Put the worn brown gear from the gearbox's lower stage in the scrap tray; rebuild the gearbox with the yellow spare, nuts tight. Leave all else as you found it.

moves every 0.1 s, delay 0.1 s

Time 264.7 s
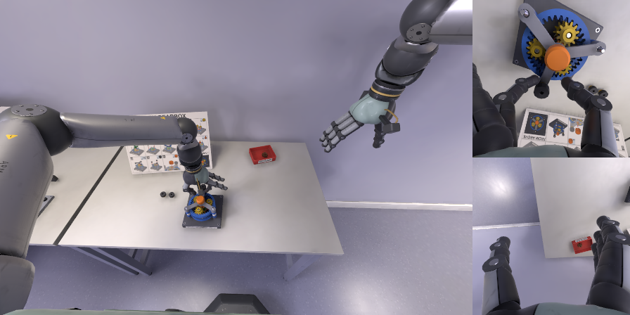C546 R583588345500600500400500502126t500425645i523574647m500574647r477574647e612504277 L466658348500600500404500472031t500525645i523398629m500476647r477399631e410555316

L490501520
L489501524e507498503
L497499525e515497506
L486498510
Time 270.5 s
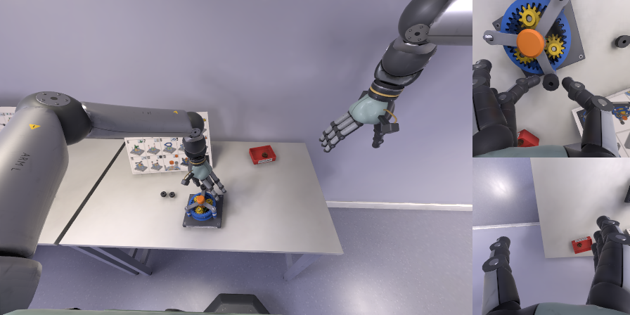C547 R583589345500600500400500502126t500425645i523574647m500574647r477574647e612504276 L464659353500600492413504550033t500526645i523408637m500475647r477406637e415549317

L494477500501503500500i500492493r500495496
L485479501501507500500
L474487501501511500500i500497497
L464494503502515500500r500496497
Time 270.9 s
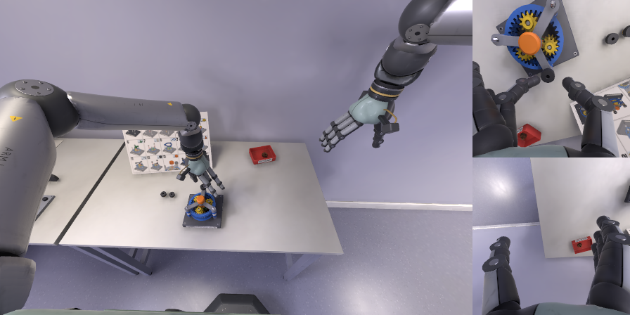C547 R583589345500600500400500502126t500425645i523574647m500574647r477574647e612504277 L460650354499600494417503556033t500526645i523399630m500475647r477403634e410542315

L458504504502518500500
L456513504502518499500r500496497
L457522504502518499500r500496496e477516491
L457528504502519499500e480520492
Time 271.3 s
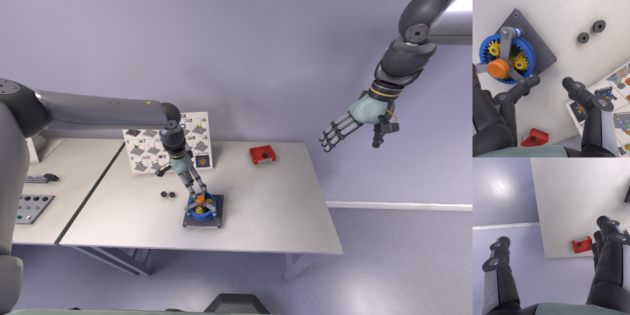C547 R583589345500600500400500502126t500425645i523574647m500574647r477574647e612504277 L442654356499600497435502576033t500526645i523397629m500475647r477399631e399544310

L459530504502518499500r500497497e482523492
L464528503502515499500e484523492
L473523501502511500500e490517495
L485518501502507500500e497513499
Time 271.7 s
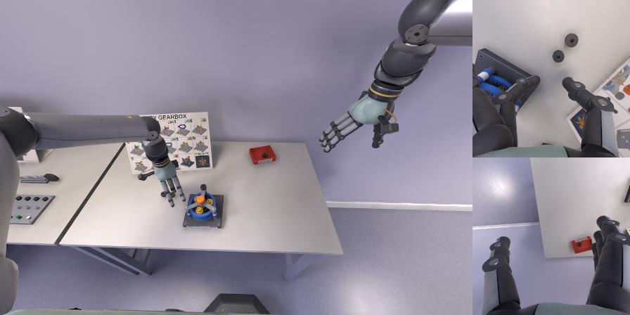C547 R583589345500600500400500502126t500425645i523574647m500574647r477574647e612504276 L426666358500600499455501589033t500526645i523397629m500475647r477400632e392552306

L493512500501503500500e500511502
hold
L500500499
hold
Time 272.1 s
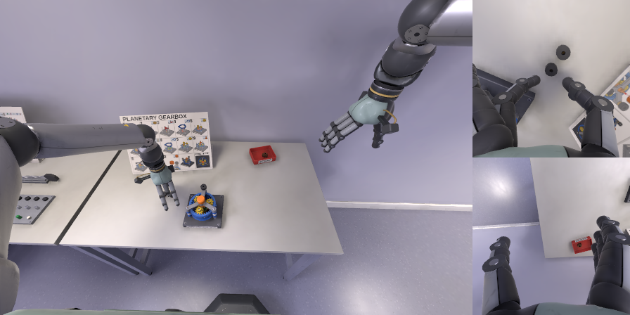C547 R583589345500600500400500502126t500425645i523574647m500574647r477574647e612504277 L423671359500600500459500591033t500526645i523397629m500475647r477400631e392556306

hold
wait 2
L501498498
hold
hold
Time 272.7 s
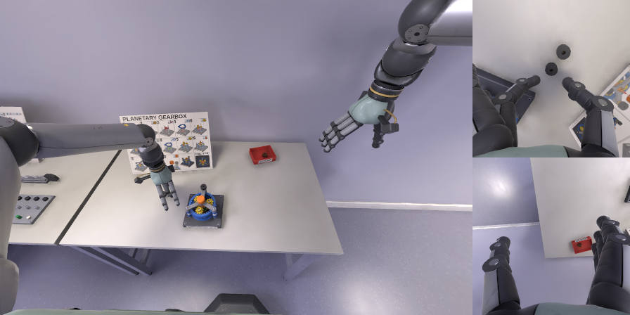C547 R583589345500600500400500502126t500425645i523574647m500574647r477574647e612504277 L424671359500600500459500591033t500526645i523397629m500475647r477400631e391555306

hold
L500506499
L500513500
L500520500
L500524499
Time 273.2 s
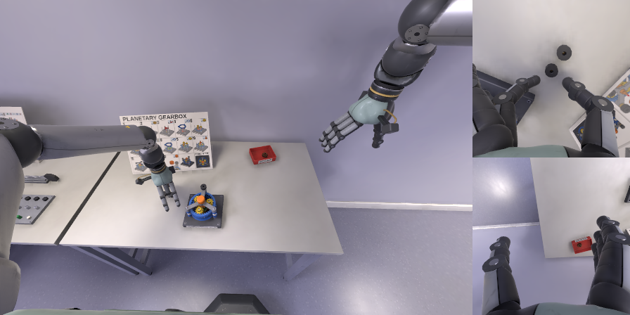C547 R583589345500600500400500502126t500425645i523574647m500574647r477574647e612504277 L424675359500600500459500591033t500526645i523397629m500475647r477400631e393559307

L500520499
L499513499
L499506498
hold
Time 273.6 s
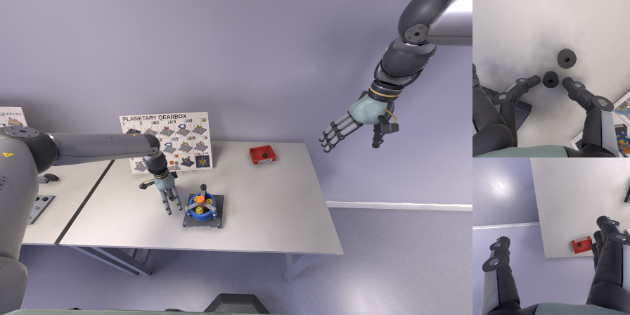C547 R583589345500600500400500502126t500425645i523574647m500574647r477574647e612504276 L423683359500600500459500591033t500526645i523397629m500475647r477400631e395563308

L500499499
hold
Lt500499500m500502500r500498498
Lt500496500m500505500
hold
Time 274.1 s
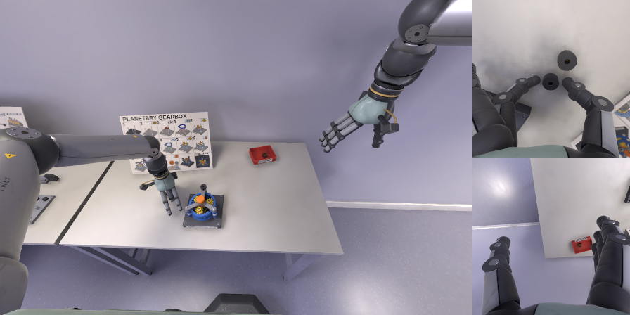C547 R583589345500600500400500502126t500425645i523574647m500574647r477574647e612504277 L423683359500600500459500591032t500526645i523397629m500476647r477400631e395563308

Lt500496500m500505500
Lt500496500m500505500
Lt500496500m500505500
Lt500496500m500505500
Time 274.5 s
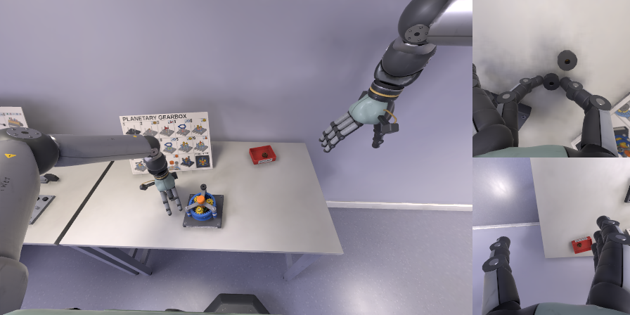C547 R583589345500600500400500502126t500425645i523574647m500574647r477574647e612504277 L423683359500600500459500591022t500522645i523397629m500482647r477401632e395563308

Lt500499500m500504499
Lt500496499i500503503m500508497r500499499
Lt500493497i500506505m500513494r500503502
Lt500492497i500506505r500506504
Lt500491497i500506505m500513495r500506505
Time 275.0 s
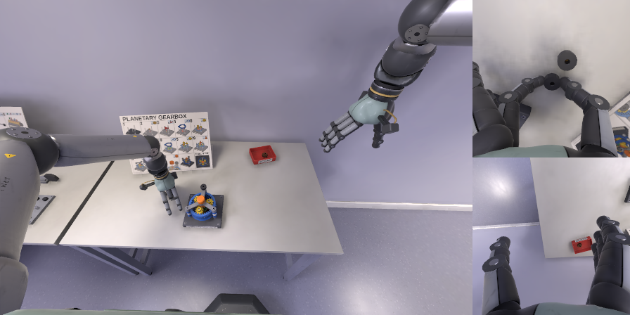C547 R583589345500600500400500502126t500425645i523574647m500574647r477574647e612504277 L423683359500600500459500591019t500521645i523402633m500484646r477406636e395563308

Li500506505r500504503
Lt500491497i500507505
L500497498i500507505r500501501
L500488498i500507504r500501501
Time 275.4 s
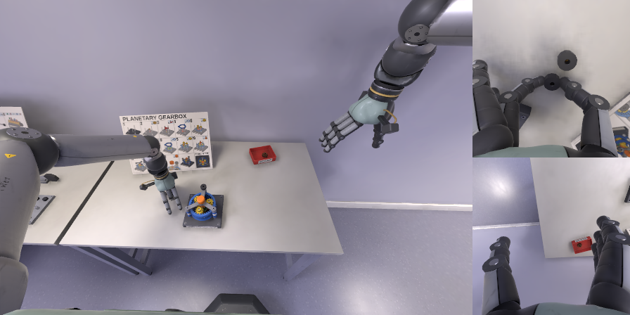C547 R583589345500600500400500502126t500425645i523574647m500574647r477574647e612504277 L423683359500600500459500591019t500521645i523409638m500484646r477410639e395563308

L501476499500501500500i500507504
L506462497500502500500i500507504
L512455492500504500500i500507504
L521456487500507500500
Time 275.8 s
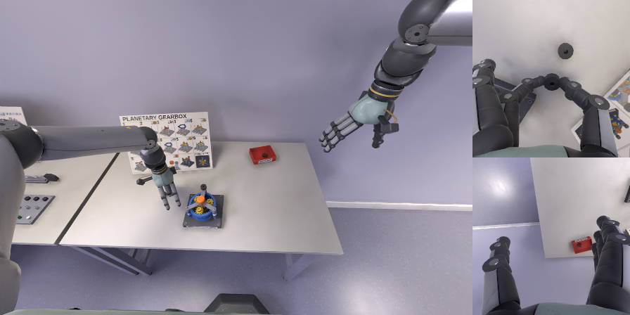C547 R583589345500600500400500502126t500425645i523574647m500574647r477574647e612504276 L426668358500600501462499592019t500521645i523417643m500484646r477411640e391554306

L530460483500510500500e502475500
L535465480499511500500e509477504
L539468479499513500500
L541477477499514500500
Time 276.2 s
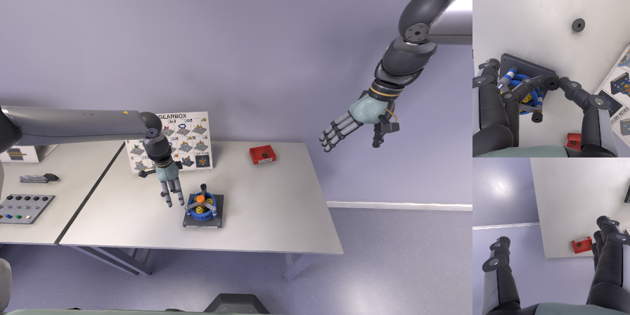C547 R583589345500600500400500502126t500425645i523574647m500574647r477574647e612504277 L440652350500600501478499597019t500521645i523420644m500484646r477411640e392544306

L543486475499514500500
L546492474500515500500
L546497474500515500500
L546500474499515500500e530497515
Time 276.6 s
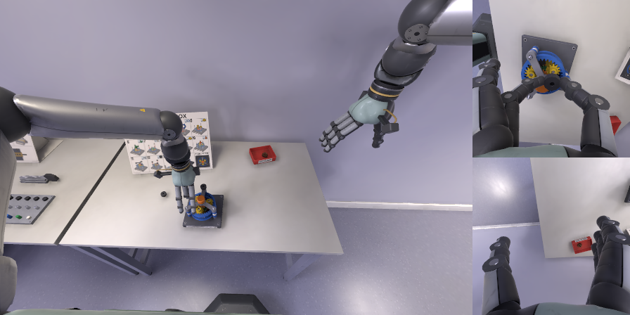C547 R583589345500600500400500502126t500425645i523574647m500574647r477574647e612504277 L460649339500600501500499600019t500521645i523420644m500484646r477411640e401542311

L544500475499515500500
L535500480500512500500
L524502485500508499500
L513507491500505499500
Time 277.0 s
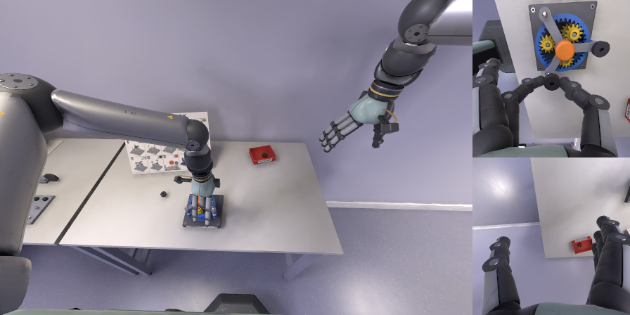C547 R583589345500600500400500502126t500425645i523574647m500574647r477574647e611504277 L475649331500600500518500598019t500521645i523420644m500484646r477411640e412542315

L506512495
L502509498500501500500
hold
L499499499
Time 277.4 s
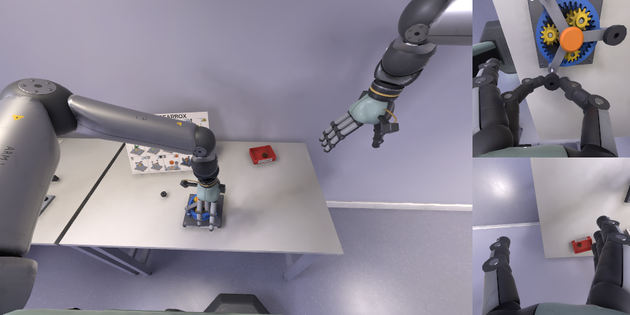C547 R583589345500600500400500502126t500425645i523574647m500574647r477574647e612504276 L477653330500600500520500598019t500521645i523420644m500484646r477411640e415544316

hold
hold
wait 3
L499499499
hold
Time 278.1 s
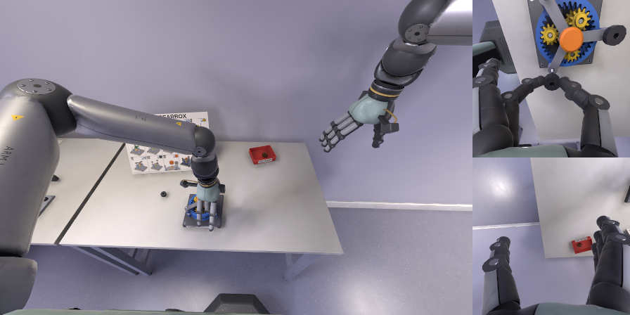C547 R583589345500600500400500502126t500425645i523574647m500574647r477574647e612504277 L477653330500600500520500598019t500521645i523420644m500484646r477411640e414544316

hold
L498500499
L497502500
L497504500
L498504500
L499505499
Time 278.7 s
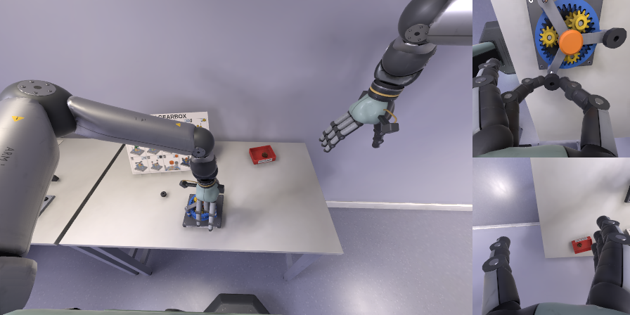C547 R583589345500600500400500502126t500425645i523574647m500574647r477574647e612504277 L476654330500600500520500598019t500521645i523420644m500484646r477411640e414545316

L500505499
L500505499
L499505499i500501500m500512496
L499505498
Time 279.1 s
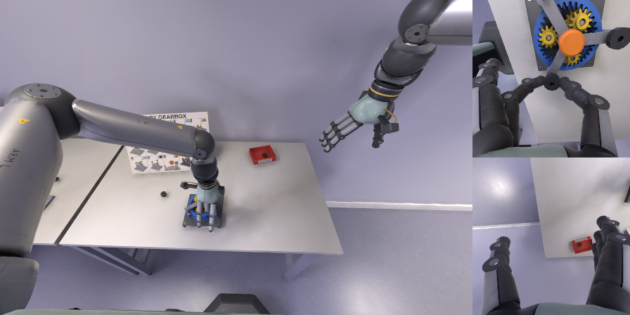C547 R583589345500600500400500502126t500425645i523574647m500574647r477574647e612504277 L476657330500600500520500598019t500521645i523420645m500484646r477411640e414547317

L499503499
Lt500491497i500502500
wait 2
Lt500495499m500508498
Lt500499500i500499500m500501500
Lt500501500m500499500
hold
Lt500501500m500499500
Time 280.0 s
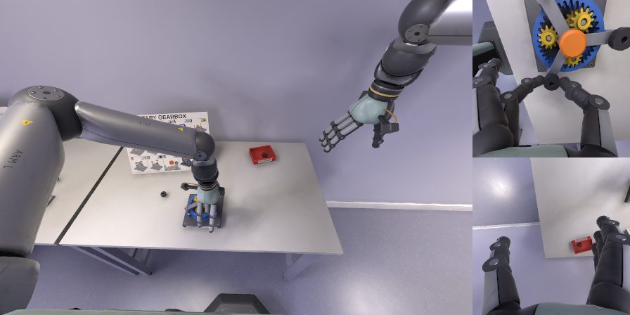C547 R583589345500600500400500502126t500425645i523574647m500574647r477574647e612504277 L476658330500600500520500598023t500522645i523422645m500481647r477411640e414547317

Lt500501500
Lt500503500m500497500
Lt500504500
Lt500503500i500497499r500498499
Lt500501500i500488493m500498500r500493495
Li500486492m500498500
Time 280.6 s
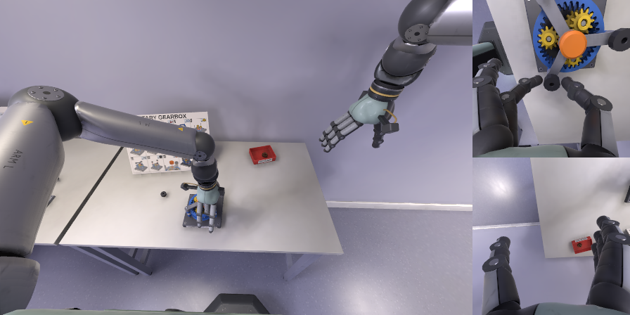C547 R583589345500600500400500502126t500425645i523574647m500574647r477574647e612504277 L476658330500600500520500598029t500525645i523419643m500479647r477409639e414547317

L500500502i500486492
L497500507i500489493r500496496
L488499514i500490493r500496496
L482499509i500493494
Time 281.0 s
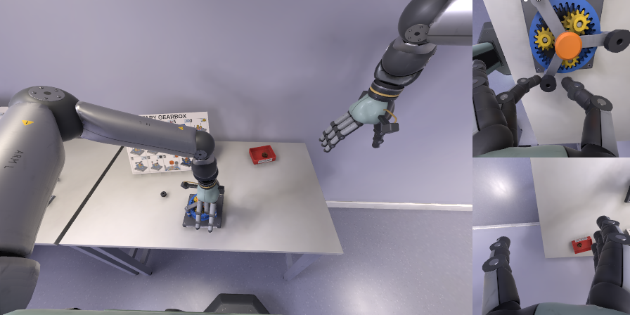C547 R583589345500600500400500502126t500425645i523574647m500574647r477574647e612504277 L474658334500600500520500598032t500525645i523403634m500475647r477405636e413547317

L484499484e487497495
L494499471
L511499485
L523500499i500498498
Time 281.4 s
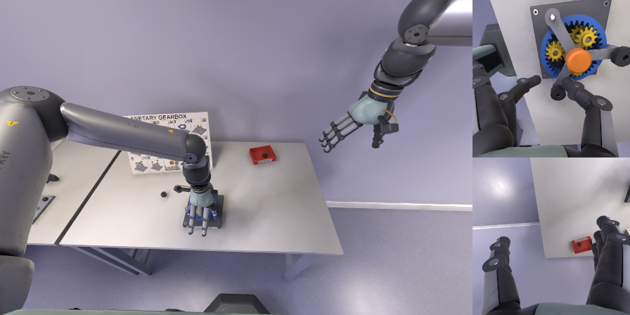C547 R583589345500600500400500502126t500425645i523574647m500574647r477574647e613504277 L473658328500600500520500598031t500525645i523402633m500477647r477405636e411547316

L527500493
L524500491
L516499512t500495499i500495495
L504498525
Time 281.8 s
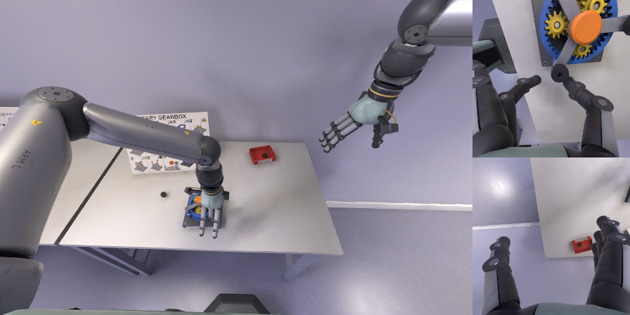C547 R583589345500600500400500502126t500425645i523574647m500574647r477574647e611504276 L481658329500600500520500598032t500526645i523403634m500477647r477405636e419548318

L488499512t500498500
L475500498
L471500506
L476500507e486496495
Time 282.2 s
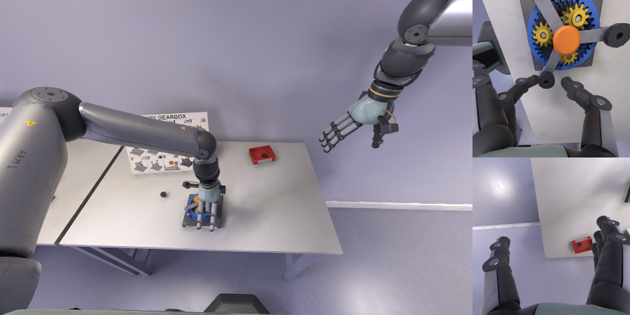C547 R583589345500600500400500502126t500425645i523574647m500574647r477574647e612504277 L474658334500600500520500598032t500524645i523402633m500474647r477405636e413548317

L483500485m500504499e488496495
L496499471m500502499
L512499485
L523499499
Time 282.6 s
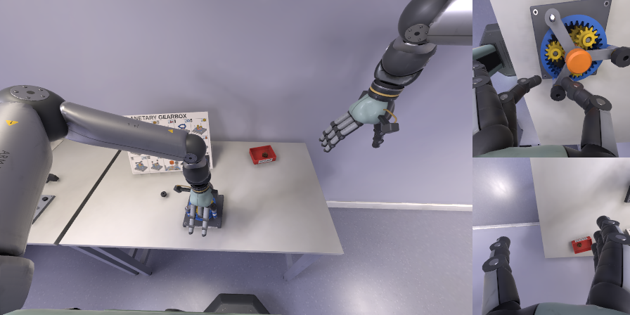C547 R583589345500600500400500502126t500425645i523574647m500574647r477574647e612504277 L473658328500600500520500598029t500524645i523402633m500478646r477405636e411547316

L526499493m500499500
L524500491t500498499
L516500511
L505499525t500496499
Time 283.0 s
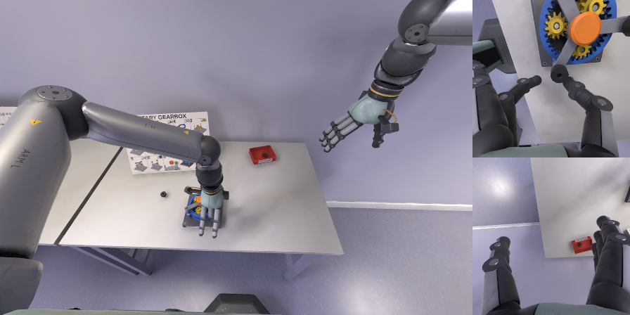C547 R583589345500600500400500502126t500425645i523574647m500574647r477574647e612504276 L481658329500600500520500598031t500526645i523402633m500477646r477405636e419548318

L488499512t500499500
L475500499
L470500506
L475499507m500504500
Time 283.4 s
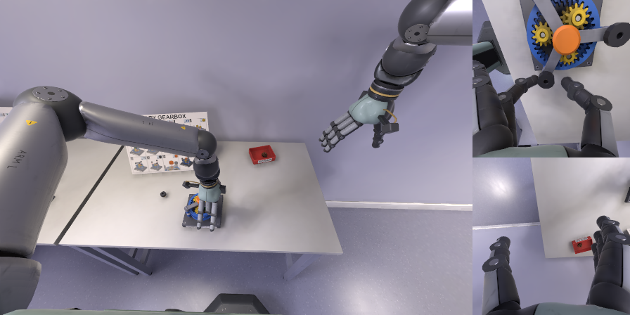C547 R583589345500600500400500502126t500425645i523574647m500574647r477574647e611504277 L474658334500600500520500598033t500525645i523402633m500474647r477405636e413548317

L484500484e486496495
L496500471
L512499486
L523499499
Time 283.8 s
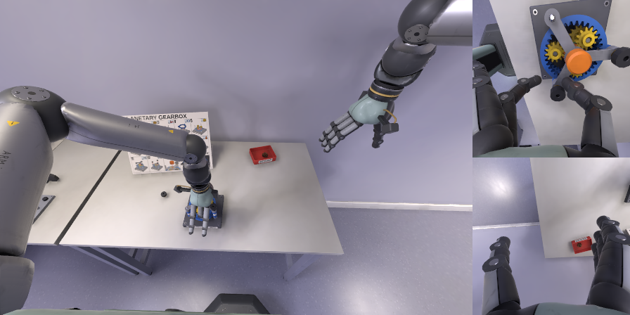C547 R583589345500600500400500502126t500425645i523574647m500574647r477574647e612504277 L473658328500600500520500598030t500525645i523402633m500478647r477405636e411547316

L526499493m500499500
L523500491
L516500512t500496499
L505499525
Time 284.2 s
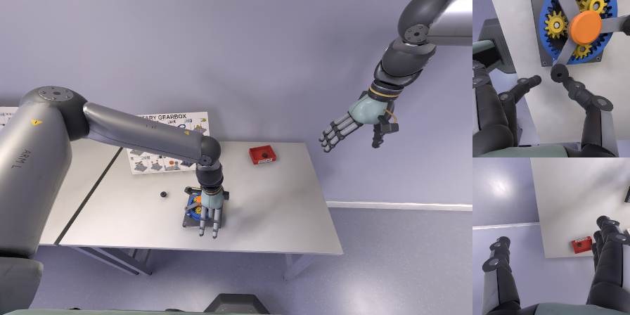C547 R583589345500600500400500502126t500425645i523574647m500574647r477574647e612504276 L481658329500600500520500598031t500526645i523402633m500477647r477405636e419548318

L487499511
L475500499
L471499506m500501500
L475499507m500504499
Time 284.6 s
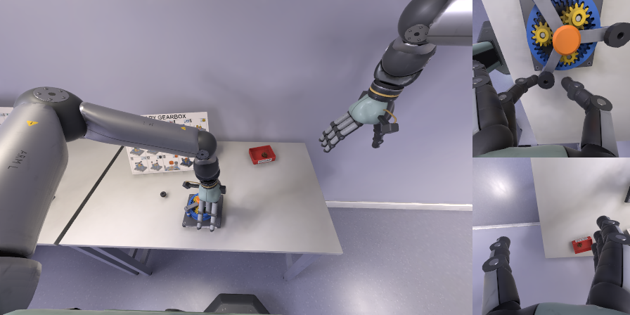C547 R583589345500600500400500502126t500425645i523574647m500574647r477574647e612504277 L474658334500600500520500598033t500525645i523402633m500474647r477405636e413548317

L483500485e487496495
L495500471
L512499485
L523499499
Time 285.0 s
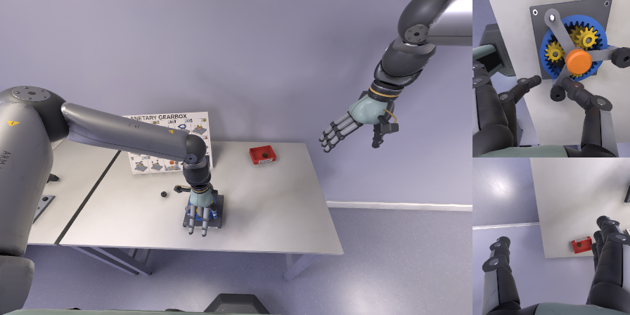C547 R583589345500600500400500502126t500425645i523574647m500574647r477574647e612504277 L473658328500600500520500598030t500525645i523402633m500477646r477405636e412547316

L526499493
L523500491
L516500511t500496499
L504499525
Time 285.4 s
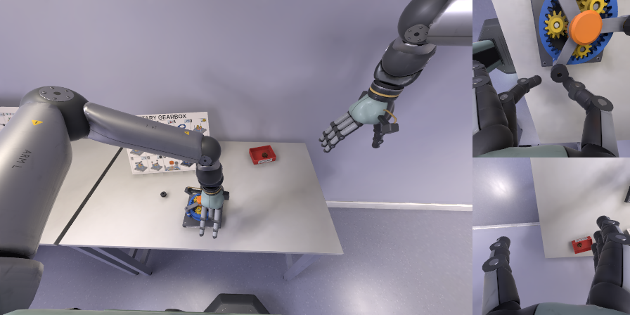C547 R583589345500600500400500502126t500425645i523574647m500574647r477574647e612504276 L481659329500600500520500598030t500526645i523402633m500477646r477405636e419548318

L487499511t500499500
L475500498
L471500506
L475499507
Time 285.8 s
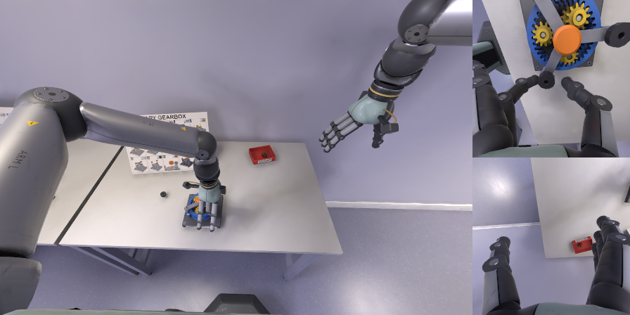C547 R583589346500600500400500502126t500425645i523574647m500574647r477574647e612504277 L473658335500600500520500598031t500525645i523402633m500476647r477405636e413548317

L484499485e487496495
L496500471m500501500
L512499485
L523499499
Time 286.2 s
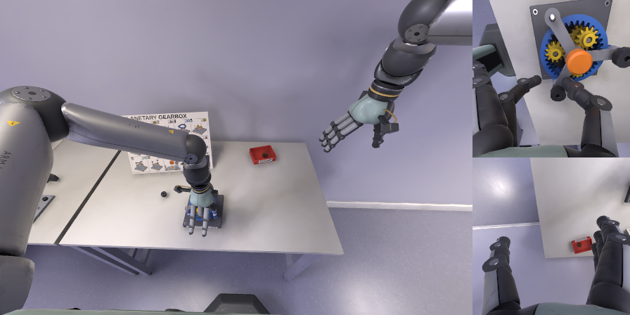C547 R583589345500600500400500502126t500425645i523574647m500574647r477574647e612504277 L474658329500600500520500598030t500526645i523402633m500477647r477405636e412547316

L526500493
L522500483
L511499486t500496499
L501499493t500495499
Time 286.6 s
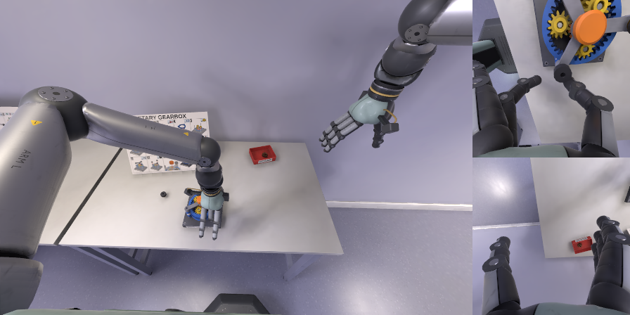C547 R583589345500600500400500502126t500425645i523574647m500574647r477574647e611504276 L480658324500600500520500598031t500526645i523402633m500477647r477405636e417548318

L498499498t500497499
Lt500499500
hold
hold
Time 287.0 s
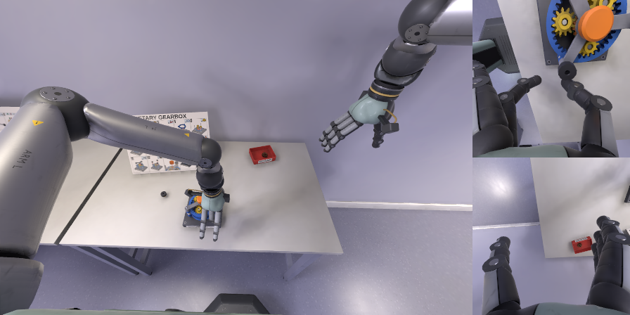C547 R583589346500600500400500502126t500425645i523574647m500574647r477574647e612504277 L481658324500600500520500598029t500524645i523402633m500477647r477405636e418548318

L499500500
hold
Lt500501500
hold
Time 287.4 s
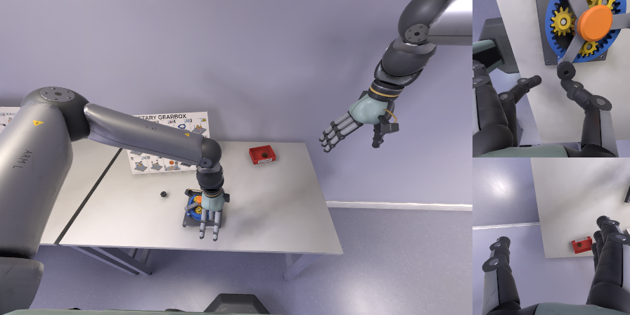C547 R583589345500600500400500502126t500425645i523574647m500574647r477574647e612504277 L481658325500600500520500598029t500524645i523402633m500477647r477405636e418548318

hold
L503499519
L505498534
L494498519
L479499498
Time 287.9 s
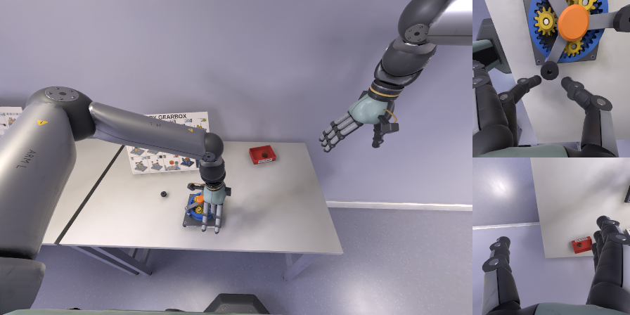C547 R583589346500600500400500502126t500425645i523574647m500574647r477574647e612504277 L482658333500600500520500598030t500525645i523402633m500477647r477405636e419548318

L472499501e480495494
L472499509
L480499493m500505499
L490500472
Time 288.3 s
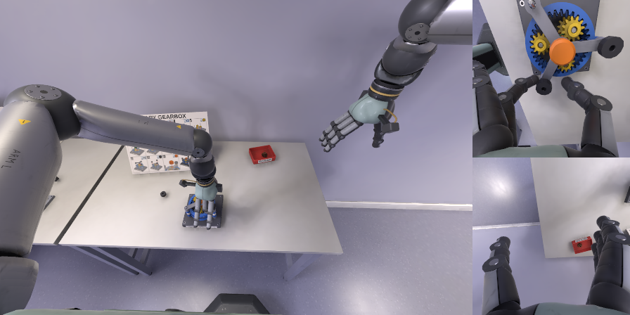C547 R583588346500600500400500502126t500425645i523574647m500574647r477574647e612504277 L472658335500600500520500598031t500525645i523402633m500476647r477405636e411547316

L507500479m500501500
L521499497
L526499496
L526499488t500499500
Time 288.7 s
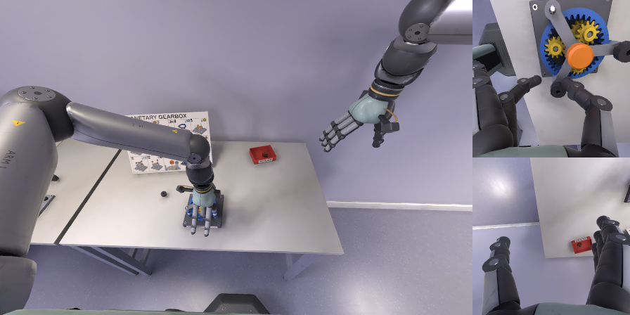C547 R583589345500600500400500502126t500425645i523574647m500574647r477574647e612504277 L476658329500600500520500598032t500527645i523402633m500477647r477405636e415548317

L518500504t500496499
L509499525e516499504
L492499518
L478499500t500499500
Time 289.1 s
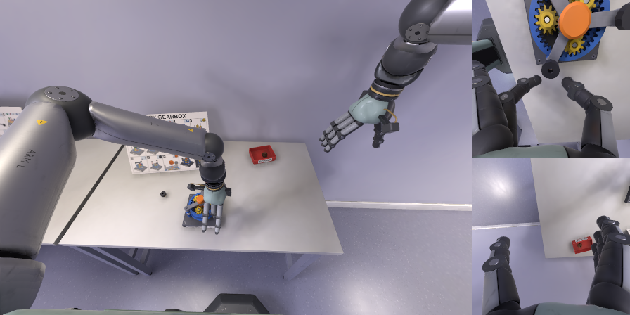C547 R583589345500600500400500502126t500425645i523574647m500574647r477574647e611504277 L482658333500600500520500598030t500525645i523402633m500477647r477405636e419548318

L472500502
L472500510
L480500493
L490500471m500503499
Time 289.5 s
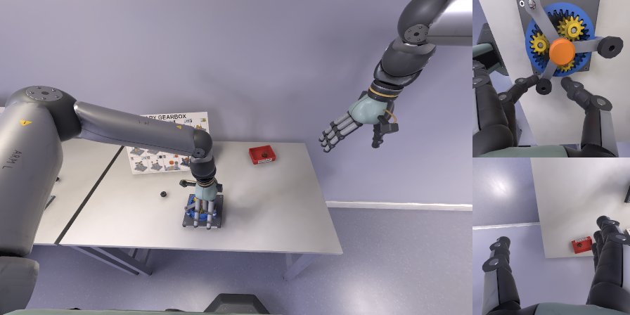C547 R583589346500600500400500502126t500425645i523574647m500574647r477574647e612504277 L472658335500600500520500598031t500524645i523402633m500476647r477405636e411547316

L507499479
L521499498
L526500496t500501500m500499500e525500508
L525500487t500499500m500499500
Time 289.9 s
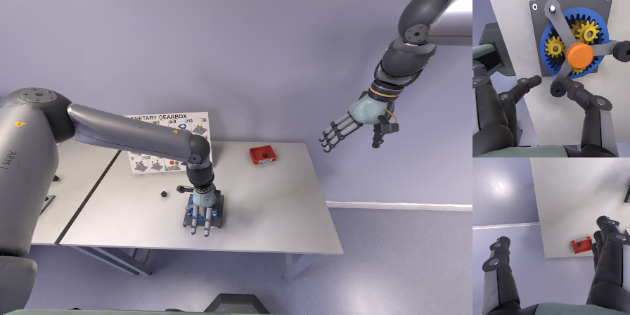C547 R583589345500600500400500502126t500425645i523574647m500574647r477574647e612504277 L476658329500600500519500598031t500526645i523402633m500478646r477405636e416548317

L518499504
L509499525t500496499
L492499517
L478500500
